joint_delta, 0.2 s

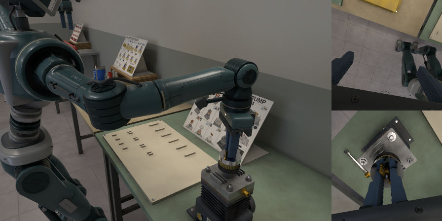R joints 37 87 -27 72 -96 98 17, 359 -643 259, 1 -1 -100, 55 83 0, 13. L joints 20 136 2 105 139 -100 12, 282 395 512, 0 0 -100, 0 -100 0, 110. Torso joints 432. Base. Camera -95 -960 605, 55 73 -40, 80 -60 0

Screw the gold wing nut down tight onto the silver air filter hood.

R499500502503499502698487 L500500500500500500500500 B500500500
